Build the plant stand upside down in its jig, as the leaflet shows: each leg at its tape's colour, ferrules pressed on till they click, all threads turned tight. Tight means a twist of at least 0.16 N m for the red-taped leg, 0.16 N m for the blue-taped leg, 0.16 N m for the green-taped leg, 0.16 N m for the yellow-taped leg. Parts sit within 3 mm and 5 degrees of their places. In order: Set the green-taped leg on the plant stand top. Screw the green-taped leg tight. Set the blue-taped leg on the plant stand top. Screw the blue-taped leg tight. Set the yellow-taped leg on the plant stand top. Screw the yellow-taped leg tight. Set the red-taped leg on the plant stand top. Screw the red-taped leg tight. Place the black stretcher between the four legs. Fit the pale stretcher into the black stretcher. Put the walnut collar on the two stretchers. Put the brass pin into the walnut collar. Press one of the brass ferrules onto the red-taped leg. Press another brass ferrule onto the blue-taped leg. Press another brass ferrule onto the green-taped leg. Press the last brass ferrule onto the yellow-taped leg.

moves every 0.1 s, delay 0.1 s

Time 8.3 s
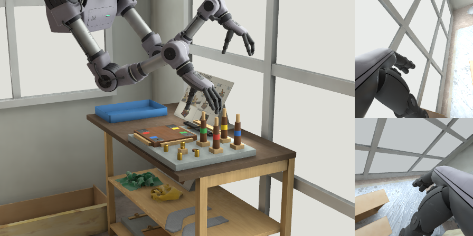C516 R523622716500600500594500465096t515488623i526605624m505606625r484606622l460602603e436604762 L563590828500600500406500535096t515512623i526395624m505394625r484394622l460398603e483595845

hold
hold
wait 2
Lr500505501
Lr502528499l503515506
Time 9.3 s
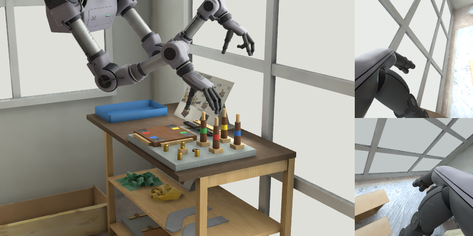C516 R523622716500600500594500465096t515488623i526605624m505606625r484606622l460602603e436604762 L563590828500600500406500535096t515512623i526395624m505394625r489459585l472457592e483595845

Lr500501492
Lr500500498l500500495
L499503502500499500500t500497501i500502501m500503500l500499496
L495510508500495500500t500494501i499506501m500506500
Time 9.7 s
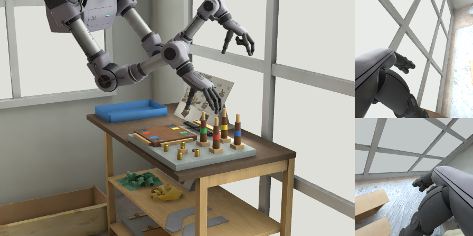C516 R523622716500600500594500465096t515488623i526605624m505606625r484606622l460602603e436604762 L563590828500600500406500535096t515512623i526395624m505394625r489461567l473463562e483595845

L491519516500490500500t500491501i499509501m500509500
L486529525500485500500t500490500i499510500m500510500
L483536530500481500500t500490500i499509500m500511500
L480542535500478500500t500490500i499509500m500511500
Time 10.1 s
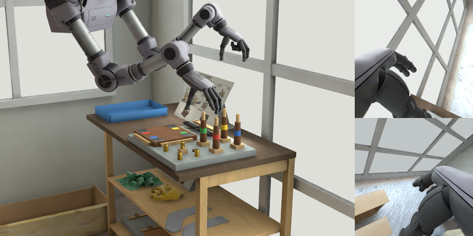C516 R523622716500600500594500465096t515488623i526605624m505606625r484606622l460602603e436604762 L559599836500600500402500518080t515501624i525406626m505405625r489460567l473463560e476601849

L480544536500478500500t500490500i499510500m500511500
L479546538501477500500t500494500i500504500m500505500
L479546538501476500500t500495500i500504500m500505500
L479545537500476500500i500501500m500502500
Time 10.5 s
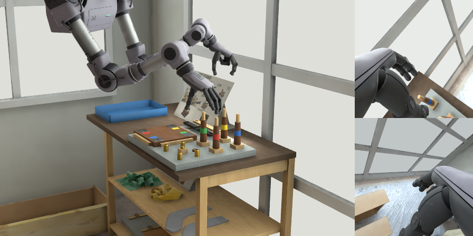C516 R523622716500600500594500465096t515488623i526605624m505606625r484606622l460602603e436604762 L550618851500600500401500484060t515491624i524416626m505416625r489460567l473463560e459610860

L480544537500477500500t500489499i500506499m500506499r500499498l500500498
L479545537500477500500t500499500i500501500m500501500r500499500l500500499
L478546538501477500500i500501500l500500501
L479546537501477500500r500500501l500500501
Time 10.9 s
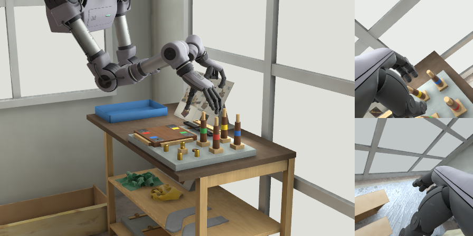C516 R523622716500600500594500465096t515488623i526605624m505606625r484606622l460602603e436604762 L542634865500600499410500456049t515484624i524420625m505421625r489460565l473462558e445613871

L481544534500477500500
L483542531500478500500
L485539526500481500500
L491532517501486500500
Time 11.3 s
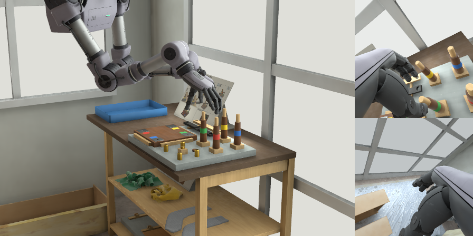C516 R523622716500600500594500465096t515488623i526605624m505606625r484606622l460602603e436604762 L533656881500600500432500426054t515488624i524419625m505419625r489460566l473462559e436613880

L495522508501491500500
L499511502500495500500
hold
hold
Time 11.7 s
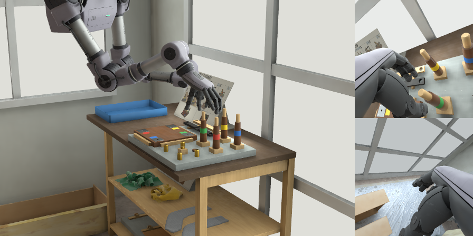C516 R523622716500600500594500465096t515488623i526605624m505606625r484606622l460602603e436604762 L531664884500600500442500419054t515488624i524419625m505419625r489460566l473462559e436613880

hold
L499511501t500497500i500503500m500503500
L499523501t500493500i499506500m500506500
L499533501t500490500i499509500m500509500
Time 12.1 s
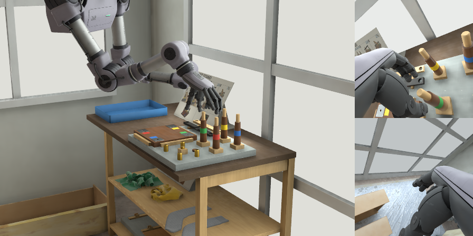C516 R523622716500600500594500465096t515488623i526605624m505606625r484606622l460602603e436604762 L531667885500600500441500419051t515486624i523421625m505421625r489460566l473462559e436613880

L500536500t500489500i499510500m500510500
L500530500t500490500i499511500m500511500
L500521500t500491500i499505500m500505500
L500510500t500497500i499505500m500505500
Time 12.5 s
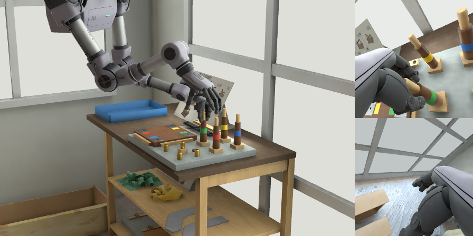C516 R523622716500600500594500465096t515488623i526605624m505606625r484606622l460602603e436604762 L531680885500600500441500419025t515474624i522433626m505433625r489460566l473462559e437613878

Lt500501500i500502500m500501500
Lt500494498i500505499m500505499r500500498l500500499
Lt501484495i499507497m500507497r500500497l500500497
Lt502480494i499509497m500509496r500500497
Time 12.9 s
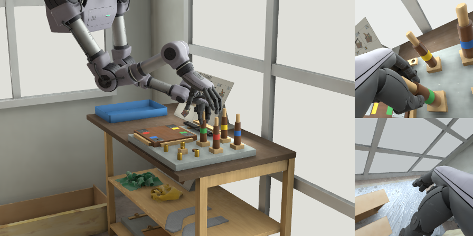C516 R523622716500600500594500465096t515488623i526605624m505606625r484606622l460602603e436604762 L531682885500600500441500419022t515473624i522435625m505436625r489460565l473462559e437613877

Lr500500497l500500497
Lt502481494i499510497m500509496r500500497l500500498
Lr500500497l500500498
Lr500500497l500500498
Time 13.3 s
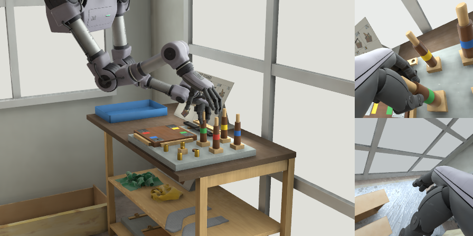C516 R523622716500600500594500465096t515488623i526605624m505606625r484606622l460602603e436604762 L531682885500600500441500419020t515471624i522436625m505436625r489460561l473462555e437613877

hold
L500498500500499500500r500499497l500499498
L500490500500491500500
L499482502500480500500
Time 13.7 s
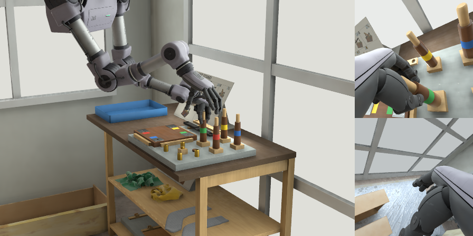C516 R523622716500600500594500465096t515488623i526605624m505606625r484606622l460602603e436604762 L531681885500600500442500419020t515471624i522436625m505436625r488459558l473462553e437613877

L492477511500467500500r500499499l500499499
L483476522500457500500
L475482533500451501500
L472490537500449501500r500499499l500499499
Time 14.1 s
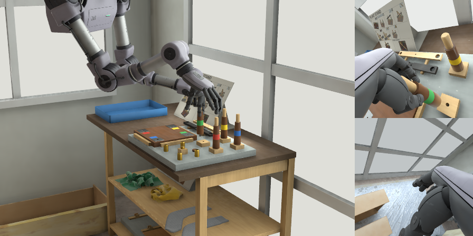C516 R523622716500600500594500465096t515488623i526605624m505606625r484606622l460602603e436604762 L526672891501600499491500400020t515471624i522436625m505436625r488458556l472461552e441613877

L471497538501450501500
L472502536501453501500
L480508526500462502500
L488512516500472502500
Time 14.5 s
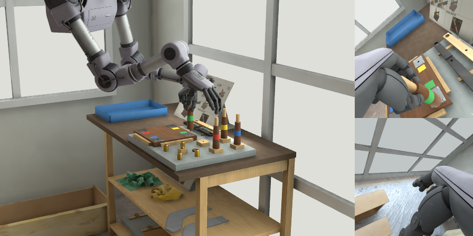C516 R523622716500600500594500465096t515488623i526605624m505606625r484606622l460602603e436604762 L515671905501600500551499414020t515471624i522436625m505436625r488457556l472460551e447610888

L495508506500485501500
L498503502
L499500501500499500500
hold
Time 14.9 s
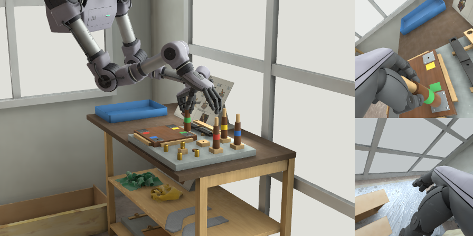C516 R523622716500600500594500465096t515488623i526605624m505606625r484606622l460602603e436604762 L512675909500600500571500430020t515471624i522436625m505436625r488457556l472460551e451608891

hold
hold
L501501500
L501503501
L501504501
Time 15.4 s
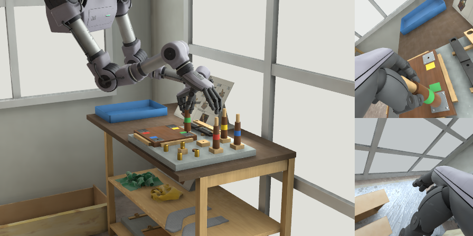C516 R523622716500600500594500465096t515488623i526605624m505606625r484606622l460602603e436604762 L512675909500600500571500430020t515471624i522436625m505436625r488457556l472460551e451608891

L500504501
L500504500
L500505500
L500505500
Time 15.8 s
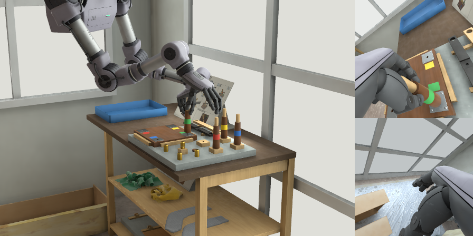C516 R523622716500600500594500465096t515488623i526605624m505606625r484606622l460602603e436604762 L512677909500600500571500430020t515471624i522436625m505436625r488457556l472460551e451608891

L500505500
L500506499
hold
L500500500
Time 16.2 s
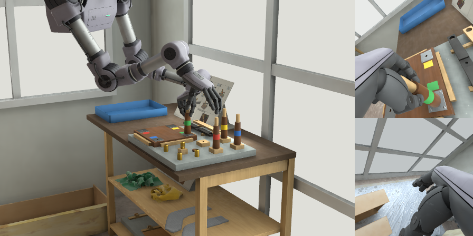C516 R523622716500600500594500465096t515488623i526605624m505606625r484606622l460602603e436603762 L512679909500600500571500430020t515471624i522436625m505436625r488457556l472460551e452609890

hold
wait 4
L500500500500504500500
L500500500500509500500t503479493i499512497m500511496
L500500500500517500500t503478493
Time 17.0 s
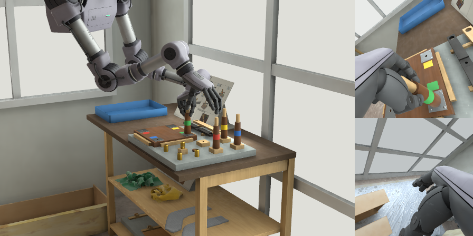C516 R523622716500600500594500465096t515488623i526605624m505606625r484606622l460602603e436604762 L512679909500600500571500430020t515471624i522436625m505436625r488457556l472460551e451609890

L500500500500526500500
L500501500500538500500i499512496
L500501500500548500500
L500500500500553499500
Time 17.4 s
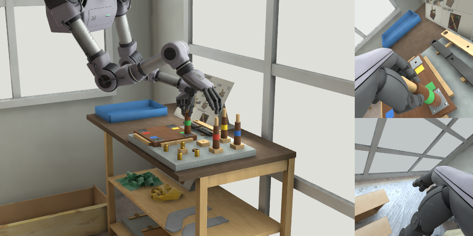C516 R523622716500600500594500465096t515488623i526605624m505606625r484606622l460602603e436604762 L512679909500600500538500408020t516471624i522436625m505436625r488457556l472460551e443610890

L500500500500554499500
L500501500500554499500
L500500500499554499500
L500500500499554500500t501477492
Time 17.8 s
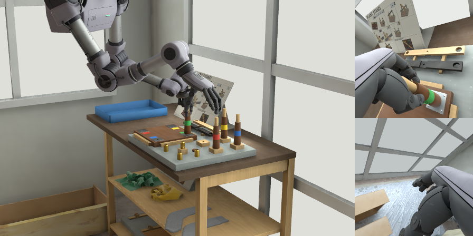C516 R523622716500600500594500465096t515488623i526605624m505606625r484606622l460602603e436604762 L512679909499600500471500404020t516471624i522436625m505437625r488457556l472460551e425608898

L500501500499555500500
L500501500499554499500
L499500500499553499500
L499500500499548499500
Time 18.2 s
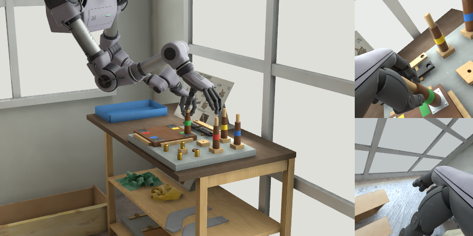C516 R523622716500600500594500465096t515488623i526605624m505606625r484606622l460602603e436603762 L512679909499600501408499462020t516471624i522437625m505437625r488457556l472460551e416597914

L500500500499542500500
L500500500499537500500
L500500501499535500500
L500501501499535501500
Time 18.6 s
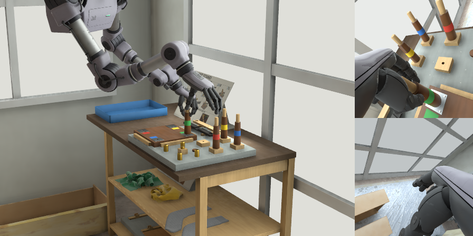C516 R523622716500600500594500465096t515488623i526605624m505606625r484606622l460602603e436604762 L512679909500600501403499525020t515471624i522436625m505437625r488457556l472460551e420588926

L500501501499534501500
L500501501499535501500
L499500501499535501500
L500500501499537501500
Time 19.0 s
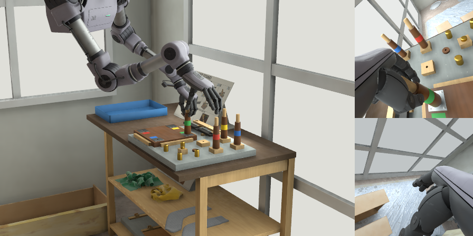C516 R523622716500600500594500465096t515488623i526605624m505606625r484606622l460602603e436603762 L512679909500600501427499569020t516471624i522436625m505437625r488457556l472460551e432580934

L500500500499543501500
L500500500499550501500
L500500500500554501500
L500500501500554501500
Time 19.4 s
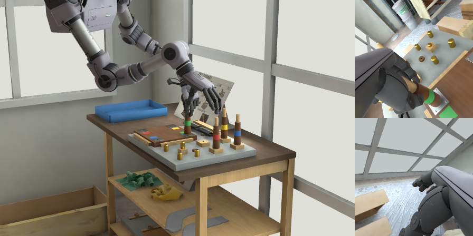C516 R523622716500600500594500465096t515488623i526605624m505606625r484606622l460602603e436604762 L512679909501600501481500598020t516471624i522436625m505436625r488457556l472460551e445583931

L500500501500555502500
L500500501500555502500
L501500500501555501500
L500500500501554501500
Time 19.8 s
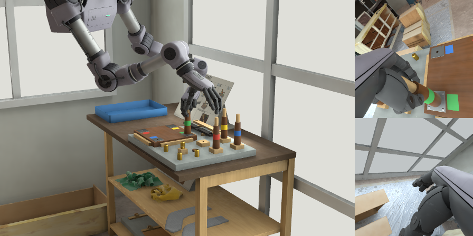C516 R523622716500600500594500465096t515488623i526605624m505606625r484606622l460602603e436604762 L512679909501600499557500582020t516471624i522436625m505436625r488457556l472460551e459593916

L500500500502554501500
L501500500502553501500
L501500500501533501500
L500500500501513501500
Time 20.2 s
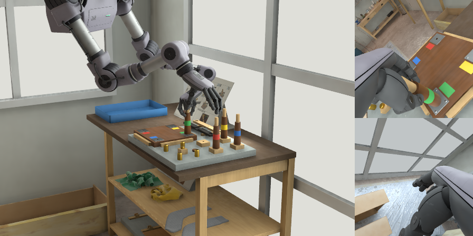C516 R523622716500600500594500465096t515488623i526605624m505606625r484606622l460602603e436604762 L512679909501600499598499517020t515471624i522436625m505436625r488457556l472460551e464601900

Lt500478492
hold
Lt500482494i499510497m500509496
L500500500500499500500t501493498i500504499m500504499
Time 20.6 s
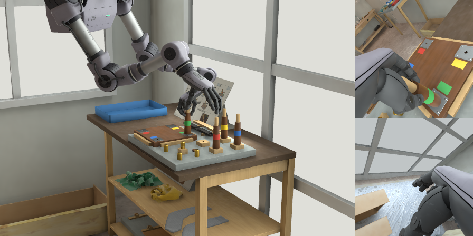C516 R523622716500600500594500465096t515488623i526605624m505606625r484606622l460602603e436604762 L512679909500600500600500506020t515471624i522436625m505436625r488457556l472460551e464602898

L500500500500496500500t501500500i500499500m500500501
L500501500500486500500t501500500m500499500
L500501499500474500500t501500500i500499500
L500500500500461500500t501500500i500499500m500499499
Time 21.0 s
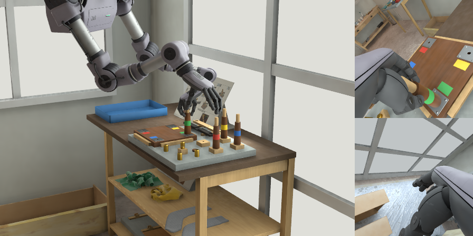C516 R523622716500600500594500465096t515488623i526605624m505606625r484606622l460602603e436604762 L512679909500600500599500511023t515473624i522435625m505435626r488457556l472460551e464601899

L500500500500450500500t500502500i500498500m500498500
L500500501500444500500t500505500i501495500m500495500r500501502l500501502
L500499500499444500500i501494500m500495500r500501505l500501504
L500499500499444500500t500503500i500497500r500501505l500501504
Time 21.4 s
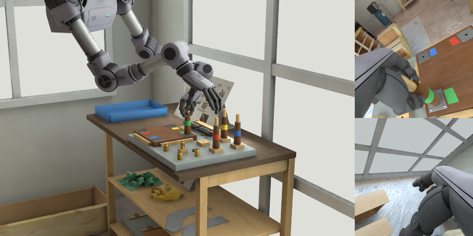C516 R523622716500600500594500465096t515488623i526605624m505606625r484606622l460602603e436604762 L512679909500600501575499566027t515474624i522432625m505433625r488457556l472460551e461595911

L499499500499443499500r500501505l500501505
L499500500499444499500r500501505l500501504
L499500500499445499500r500501504l500501503
L500500500499449499500r500501503l500501502
